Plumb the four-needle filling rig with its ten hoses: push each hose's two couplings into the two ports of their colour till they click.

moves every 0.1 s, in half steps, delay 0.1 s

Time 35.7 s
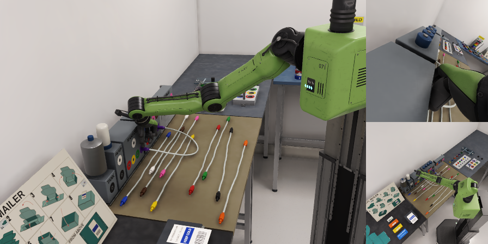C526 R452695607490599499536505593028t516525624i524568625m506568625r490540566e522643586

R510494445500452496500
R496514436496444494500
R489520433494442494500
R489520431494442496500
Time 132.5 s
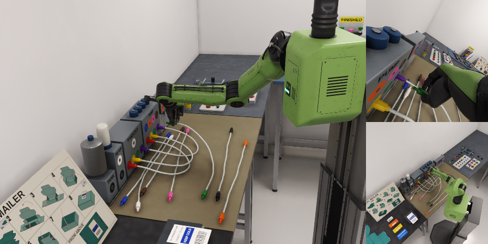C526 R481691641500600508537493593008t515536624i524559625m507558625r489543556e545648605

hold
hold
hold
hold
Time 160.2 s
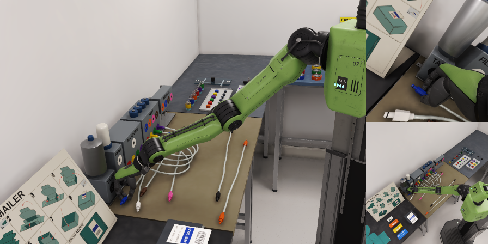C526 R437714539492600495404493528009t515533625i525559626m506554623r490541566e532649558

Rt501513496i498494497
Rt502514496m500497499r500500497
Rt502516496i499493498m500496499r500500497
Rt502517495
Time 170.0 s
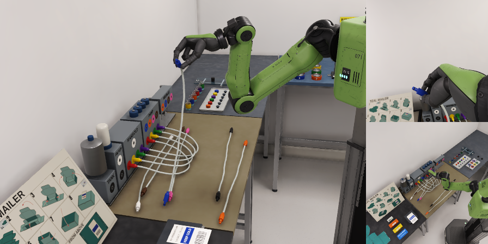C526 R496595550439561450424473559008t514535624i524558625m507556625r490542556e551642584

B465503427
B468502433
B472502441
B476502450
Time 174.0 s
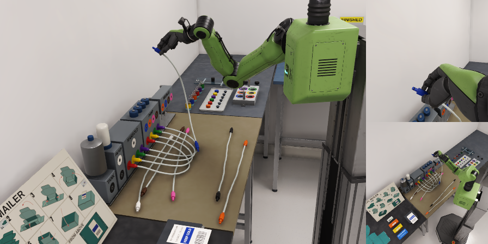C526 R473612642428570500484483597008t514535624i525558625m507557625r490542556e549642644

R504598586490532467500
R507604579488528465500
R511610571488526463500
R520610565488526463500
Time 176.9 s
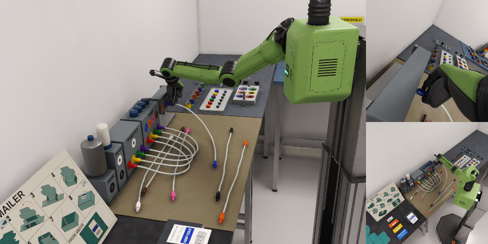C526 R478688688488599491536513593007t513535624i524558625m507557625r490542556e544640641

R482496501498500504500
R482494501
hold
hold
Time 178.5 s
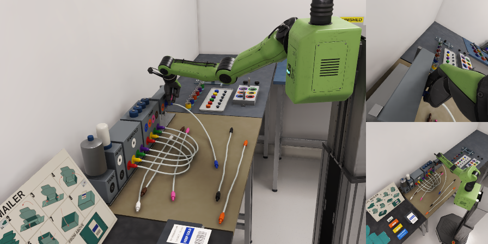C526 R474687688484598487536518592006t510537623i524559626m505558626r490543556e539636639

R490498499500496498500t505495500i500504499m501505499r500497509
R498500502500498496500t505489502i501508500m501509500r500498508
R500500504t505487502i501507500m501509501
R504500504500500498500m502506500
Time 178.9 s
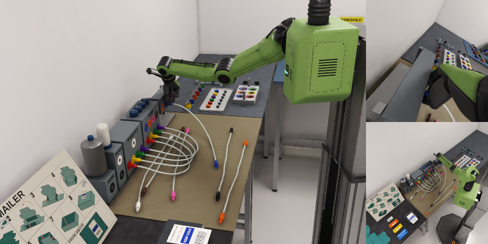C526 R473688688487598487535517592020t515531624i524566626m505566625r490540565e539636640

R506498502t500497500i500501500m501501500
Rt499500500
R506484502502500498500t499501500
R508464505m500499500
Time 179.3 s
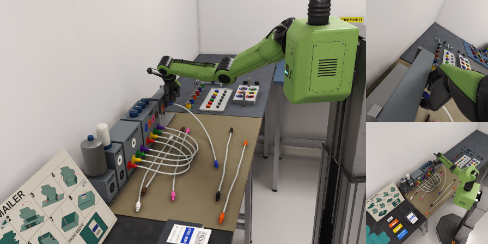C526 R475687689487598487536516592028t515525625i524568626m507568625r490540566e540636640

R520446499504500494500
R535438490509496491500
R534460470513480491500
R523496451515462491500
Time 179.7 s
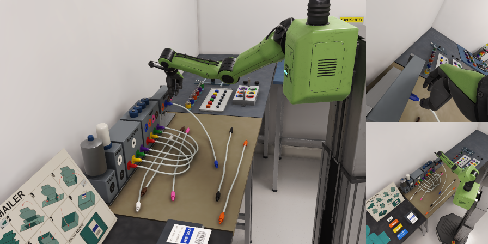C526 R480676688492599493534510594027t515526625i524568626m507568625r490540566e544637643

R516524437513450493500
R513536429511446493500
R515538423508444495500
R522538419508444495500
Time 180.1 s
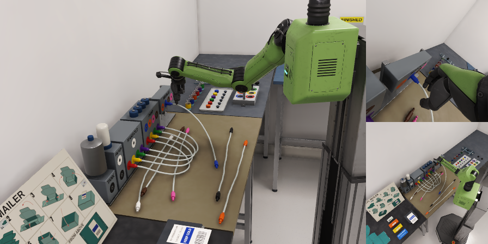C526 R484681675499600500498500600027t515526625i524568626m507568625r490540566e556647643

R528538414506444494500
R532540410504444494500
R536542406502444496500
R543542403500444498500
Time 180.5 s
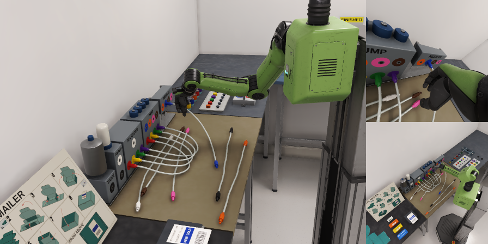C526 R491689658501600505458496591027t515526625i524568626m507568625r490540566e572656641

R549542399500444498500
R553540397498444500500
R559538396496446502500
R565534392496446504500
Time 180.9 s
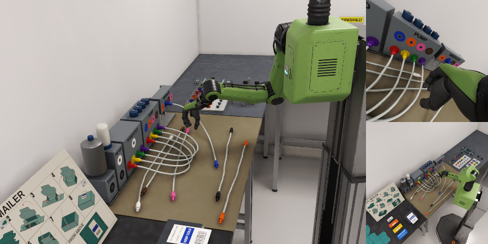C526 R502697637499600506425496566027t515526625i524568626m507568625r490540566e590662638

R569526392494446506500
R571516395493448510500
R564506412495458510500
R549498435495472508500
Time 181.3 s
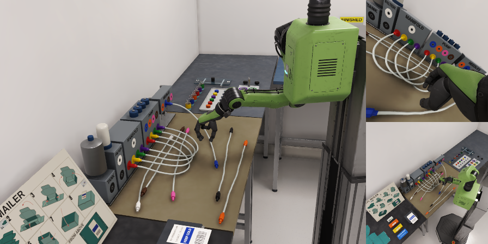C526 R516701615493600501406493533027t515526625i524568626m507568625r490540566e611663632

R527498464496484506500
R511502485498494502500
hold
R500502498
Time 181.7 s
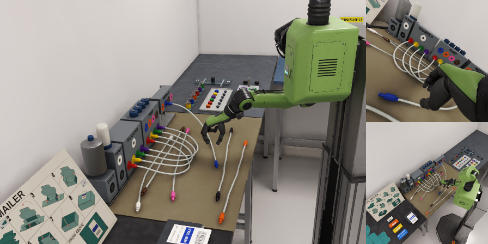C526 R521701609490599499403490523027t515526625i524568626m507568625r490540566e620662629

hold
B495500507
B484500522
B474499539
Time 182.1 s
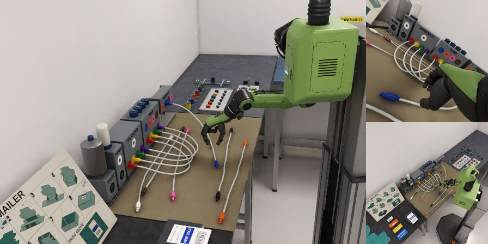C526 R521701608490599499403491522027t515526625i524568626m507568625r490540566e620662628

R506496498 B470499546
B475499537
R498500500 B487500519
hold
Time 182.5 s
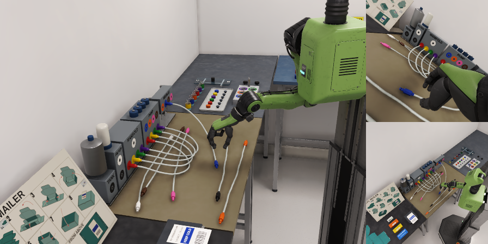C526 R528700598490599498401490511027t515526625i524568626m507568625r490540566e622662629

hold
R496502500
hold
hold
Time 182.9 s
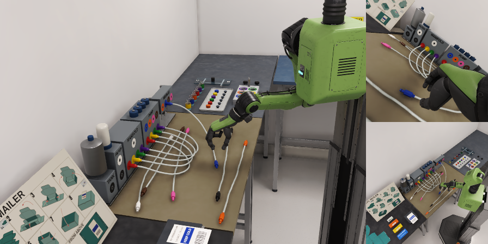C526 R526701598490599498401491511027t515526625i524568626m507568625r490540566e622662630

hold
hold
hold
hold
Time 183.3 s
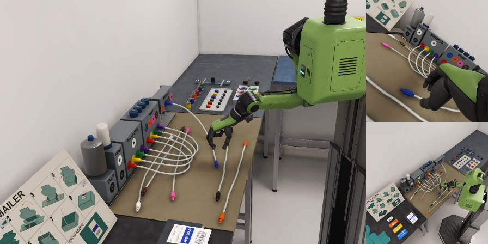C526 R526701599490599498401490512027t515526625i524568626m507568625r490540566e622662630

hold
R491522485498498498500t500501500i500498500m500499500
R480546473
R478552468496498498500
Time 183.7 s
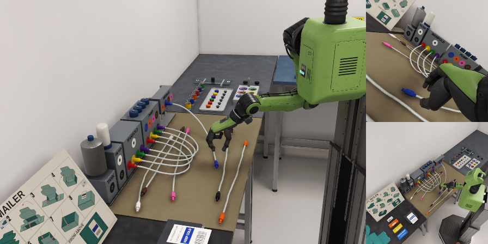C526 R525704597491600497401491511026t515526625i524567626m507567625r490540566e622664627

R484546475496498498500
R493540485498498498500
R496534496
R498520500
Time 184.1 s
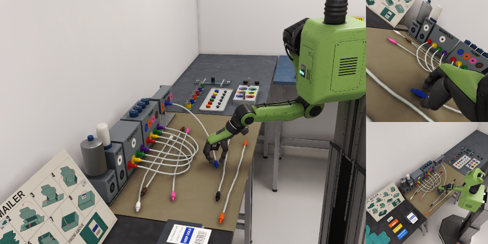C526 R522714592493600495401493509024t515527625i524566626m507567625r490540566e621669617

hold
R500508500500500500500t501505500i500494500m500495500
hold
Rt502505500i500493500m500494500
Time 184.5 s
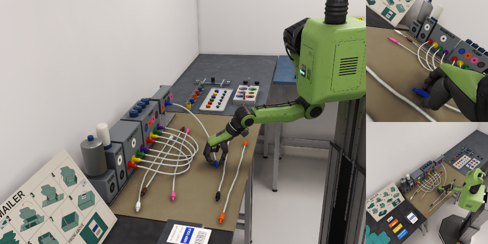C526 R522715592493600494401493509020t513528624i524563626m507564626r490540566e621669615

Rt502505500i500493500m500494500
Rt501505500i500493500m500494500
R498506506t501500500i499498499m500494500
Rt501502500i499496499m500499500
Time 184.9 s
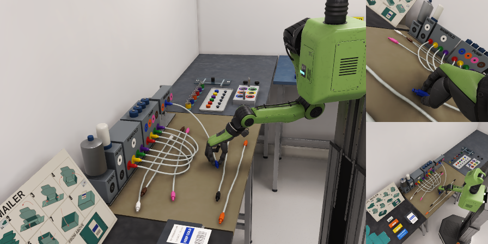C526 R522715591493600494401493509011t514531625i525557627m507557626r490540566e621669615

Rt502510497i498493497m499496497r500500499
Rt502518495i498490497m499494496r500500497
Rt503523492i497488496m499491496
Rr500500497
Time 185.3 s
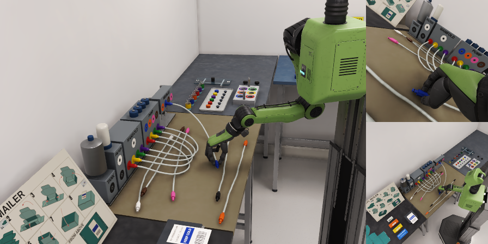C526 R523715592493600494401493509009t514532624i524556626m506556625r490540564e621669615

Rt503522492i497487495m499491495r500500497
hold
Rm500491495r500500497
hold
R491490507500504498500r500501497
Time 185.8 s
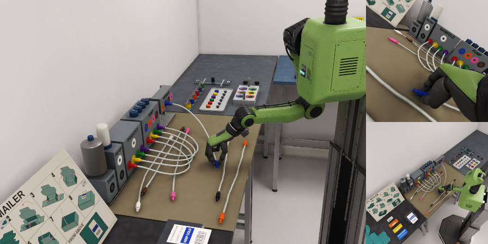C526 R522715592492600494401493509008t514532624i523555626m506555625r490540560e621669615

R477464512498514496500
R459450519494526494500
R444458526489540491500r500501499
R434472532487548489500
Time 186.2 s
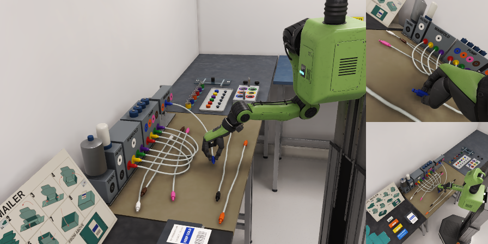C526 R518709594495600493402496519008t514532624i523555626m507555625r490541557e614670617

R429482535487552489500
R431486535487552491500r500501499
R433486536486552493500
R437484538486552493500
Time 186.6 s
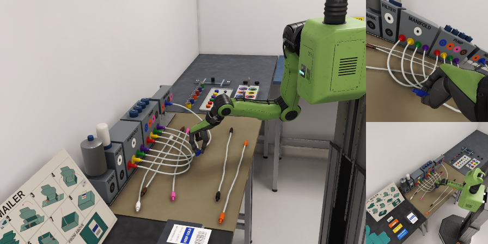C526 R504705600498599483416507553008t514532624i523555626m507555625r490542556e596671617

R439482538488552493500
R439480536488552495500
R441476536488554495500
R447470537488554495500
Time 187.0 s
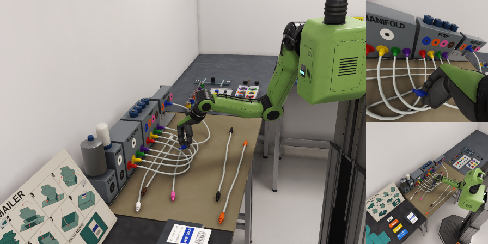C526 R490701607494597475442517580008t514532624i523555626m507555625r490543556e578669616

R452466535490552497500
R454462533490552497500
R458458533490554497500
R460456533492554497500
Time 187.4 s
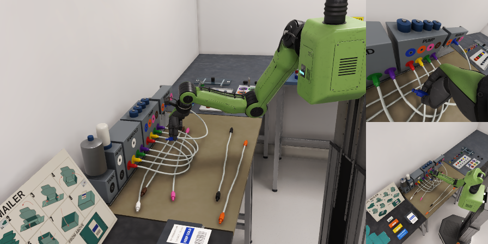C526 R479694614486595471478526594008t514532624i523555626m507555625r490543556e562663615

R464454532492552497500
R472456526494546498500
R483464521496536498500
R491476513498524498500
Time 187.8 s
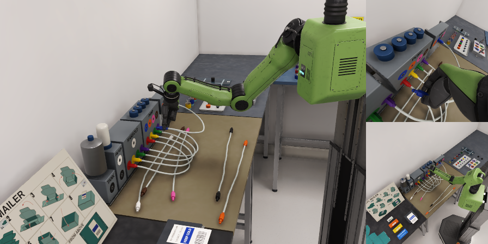C526 R471685620477593472514532594008t514532624i523555626m507555625r490543556e549655614

hold
R500498500
hold
hold
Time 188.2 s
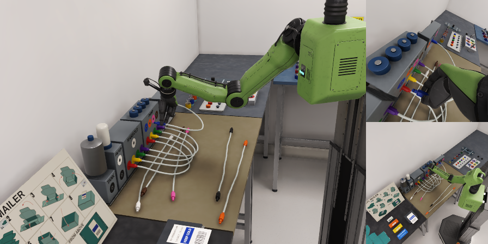C526 R470682622475593473525533591008t514532624i523555626m507555625r490543556e546652614

R488516505496508494500
R477530510493516485500
R471530512491518483500
R471524512491516485500
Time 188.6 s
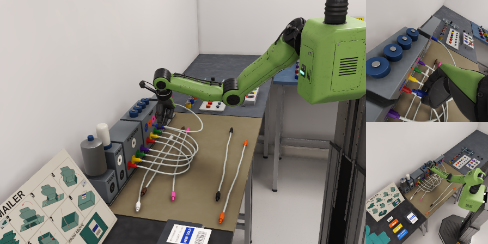C526 R467686623479594472533534588008t514532624i523555626m507555625r490543556e542649613

R473514510
R475506508496502500500
R481500507498500502500
R483498507498500502500
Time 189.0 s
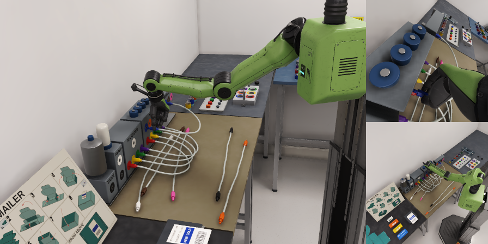C526 R461689625482593468539536584008t514532624i523555626m507555625r490543556e534641610

hold
hold
hold
R490496501500498502500
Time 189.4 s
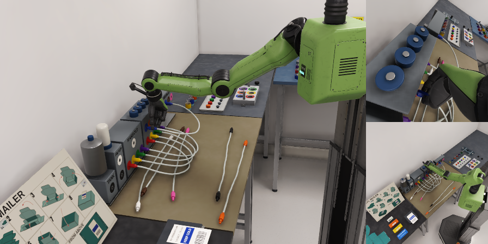C526 R460688626482593468539537584008t513533624i523555626m507556625r490543556e532639610

R484494501500494504500
R484494501
hold
R488496499
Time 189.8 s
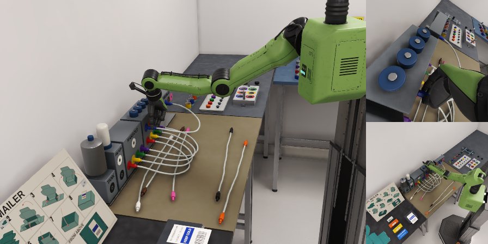C526 R459688626482593467537538585008t513533624i523555626m507556625r490543556e532638610

hold
hold
R482496499500500504500t506535484i496480491m498484492r500500501
R474492498497500508500t509549470i494471485m498476486
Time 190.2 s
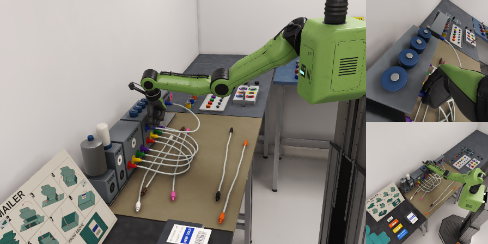C526 R458688626481592467537538585008t513533624i523556626m507556625r490543556e531638610

R464490500497500510500t510550467i492470483m497475484
R456490499497498510500t510550467m497474484
R458490499499498510500i492469483m498473483r500500499
Rt512549467i492468483m499472483
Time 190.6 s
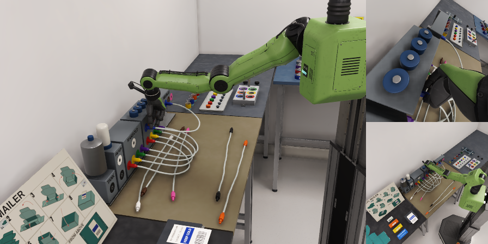C526 R457688626480592465537540584006t510536623i524556627m505557625r490543556e529634610

hold
hold
hold
R472494500502498506500t512548469i492469484
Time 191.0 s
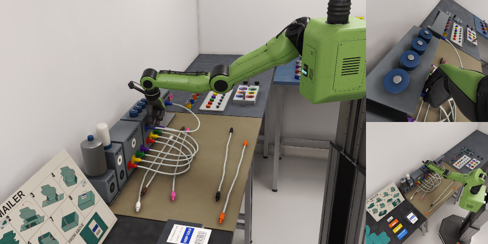C526 R457688626480592465537540584006t510536623i524557627m505558626r490543555e529634610

R480496501502498504500t509534483i496480491m500482490r500499503
R488500501502498500500t505507497i499499497m501499497r500499505
R492500499t504491501i498512500m500509500r500496507
R492500501500498502500t503490501i496513499m500510500r500498507
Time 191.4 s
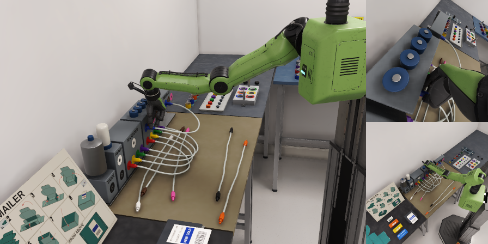C526 R457688626481592466537539584009t512535623i527558626m507559625r490542559e530636610

R496500504t503489501i497509499m500508500r500500505
R502500502500500500500t501496501i498502499m500503500r500501503
R504494502i499499500
R508478507502500500500t500501500m500499500
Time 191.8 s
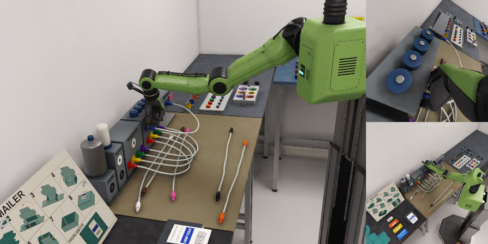C526 R456688626481592466537538585028t516525625i523568625m506569625r490540566e530636610

R511458513506498502500
R523452516511496509500
R537456517515492513500
R560480526521488513500t499500500
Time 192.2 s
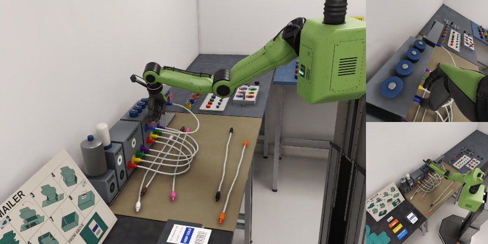C526 R460680630478593471533535588027t516526624i523567625m506568625r490540566e534639613

R580506539525486512500
R590534556528486506500
R594548567528484500500
R600552565530480496500
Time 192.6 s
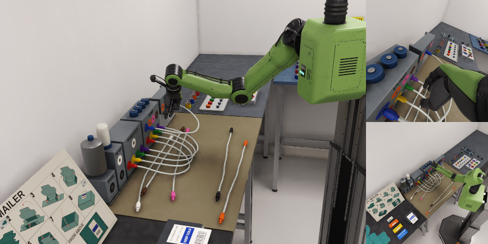C526 R477682640473596487522519596027t515526624i523567625m506568625r490540566e552652624

R606544557531474492500
R615536546531466490500
R620530530529460488500
R619522512525456486500
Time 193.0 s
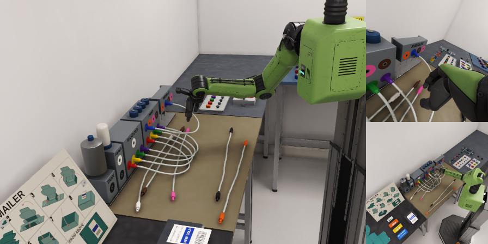C526 R500691652479598504501496600027t515526624i523567625m506568625r490540566e578656640

R613516496519454483500
R589512484513462483500
R563508482507472486500
R531506488503486492500
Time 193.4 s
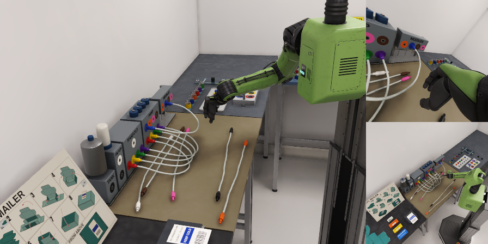C526 R522694651487598512470485594027t515526624i523567625m506568625r490540566e600645655

hold
R500502496
hold
R494500500500502500500
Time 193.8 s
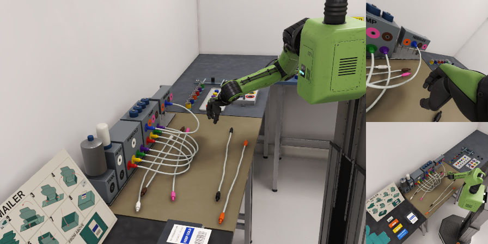C526 R524695650489599512466485593027t515526624i523567625m506568625r490540566e603643657

R470498504496514506500
R439496506491528513500
R410492496483540517500
R389488482477544518500
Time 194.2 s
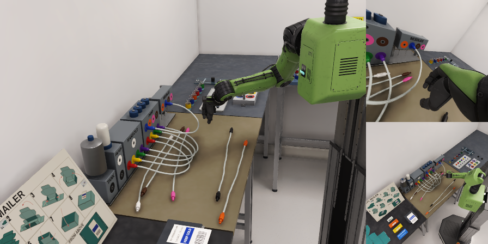C526 R516694651484598509480488597027t515526624i523567625m506568625r490540566e599648652

R382478464471540516500
R385470450469536514500
R392462437469528510500
R399456429469522508500
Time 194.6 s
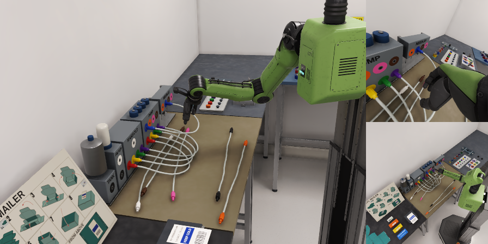C526 R491689642475597494510509599027t515526624i523567625m506568625r490540566e575658635

R407450426471516508500
R417448426476512506500
R442456442482506503500
R465468462488502501500
